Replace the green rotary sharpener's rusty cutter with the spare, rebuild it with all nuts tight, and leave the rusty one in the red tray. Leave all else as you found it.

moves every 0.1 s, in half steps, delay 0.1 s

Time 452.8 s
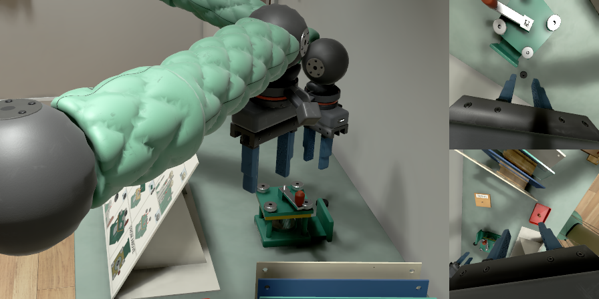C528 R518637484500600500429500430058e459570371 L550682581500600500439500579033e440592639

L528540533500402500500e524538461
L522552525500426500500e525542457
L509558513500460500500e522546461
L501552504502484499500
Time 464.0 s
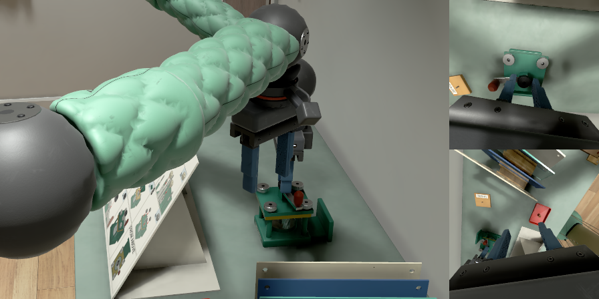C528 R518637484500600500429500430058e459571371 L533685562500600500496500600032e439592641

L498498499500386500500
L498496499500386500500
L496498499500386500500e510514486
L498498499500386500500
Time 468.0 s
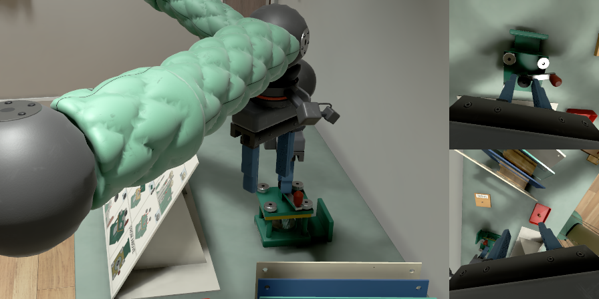C528 R518637484500600500429500430058e459570371 L533685563500600500506500400032e439593641

hold
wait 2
L498498499500456500500e513508483
L498498499500410500500
L498496499500386500500e513508483
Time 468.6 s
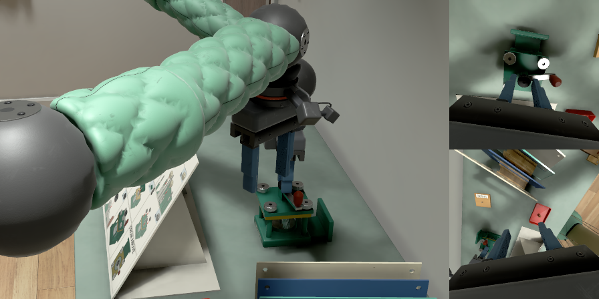C528 R518637484500600500429500430058e459571371 L533685563500600500516500401032e439592641

L498494499500386500500
L498494499500386500500e511504484
L496498499500384500500
L498496499500386500500
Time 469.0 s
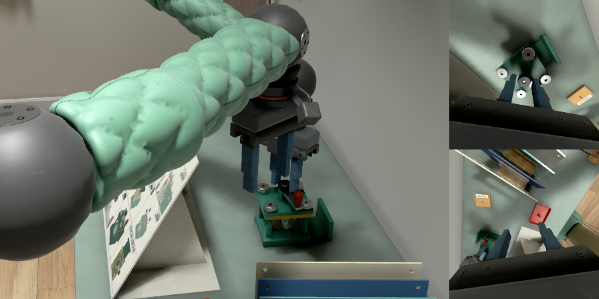C528 R518637484500600500429500430058e459571371 L533685562500600500577500436032e439592641

L496500499500386500500e513512483
L500496500500384500500
L499496498500384500500e511506484
L498496499500386500500
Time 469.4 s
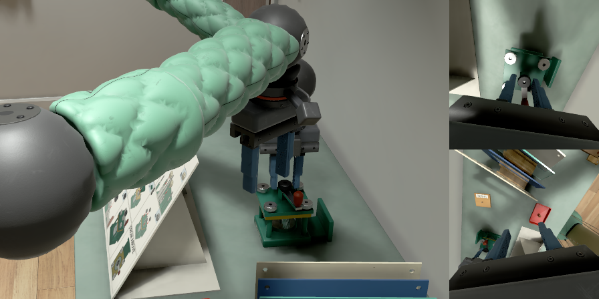C528 R518637484500600500429500430058e459571371 L533685562500600500598500522032e439592641

L496496499500386500500e513508483
L496500501500384500500
L498496499500384500500e513510483
L498494499500384500500
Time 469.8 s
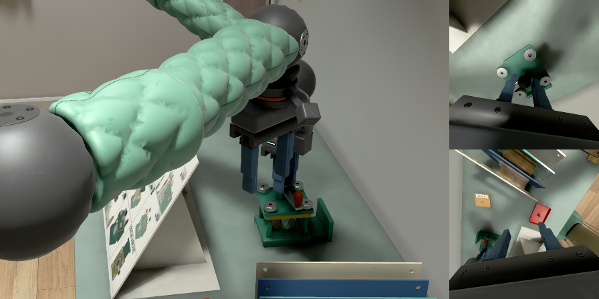C528 R518637484500600500429500430058e459572371 L533685562500600500551500586032e439592641

L498496499500386500500e511506484
L496498501500386500500
L498496499500384500500e511506484
L498500499500384500500
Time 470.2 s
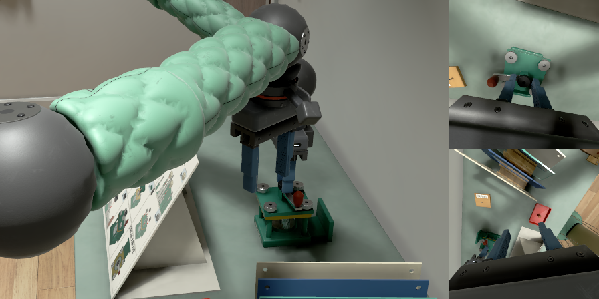C528 R518637484500600500429500430058e459571371 L533685563500600500482500598032e439591641

L501496498500386500500e511508484
L498496499500386500500
L498494499500386500500e510512486
L496496499500386500500e508508488
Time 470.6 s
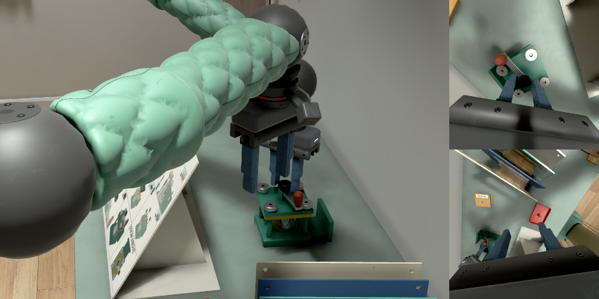C528 R518637484500600500429500430058e459571371 L533685562500600500411500545032e439592640

L496498499501388498487
L498496499501422498500
L496500499500466500500
L498498499
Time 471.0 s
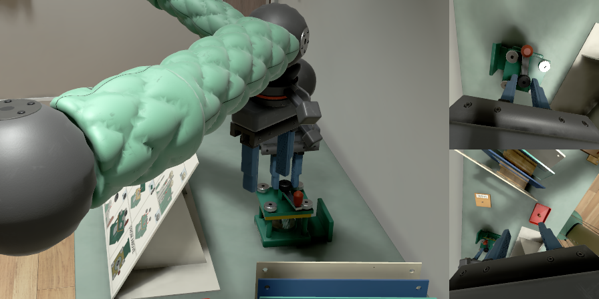C528 R518637484500600500429500430058e459570371 L533685562500600500403500474025e439592641

L498498499500504500500
L498498499500538500492e513506483
L498500499500580500500
L498502499500608500500e511510484
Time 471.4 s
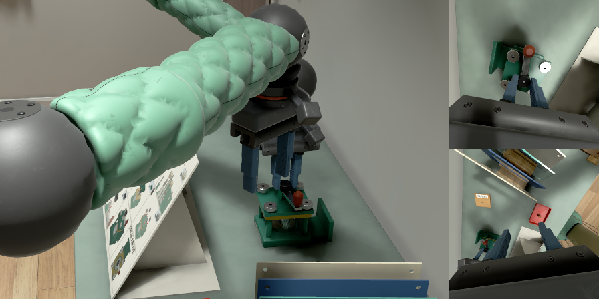C528 R518637484500600500429500430058e459571371 L533685562500600500404500474025e439592641

L498502499500616500500
L498502499500614500500e511514484
L498502499500614500500
L498502499500614500500e508512488
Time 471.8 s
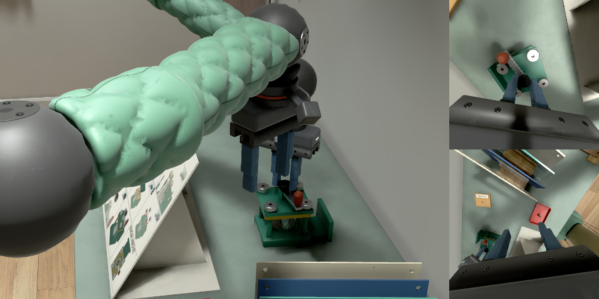C528 R518637484500600500429500430058e459571372 L533685562500600500417500555025e439592640

L498502499500616500500
L498502499500614500500e508510488
L498502499500614500500
L498502499500616500500e508510488
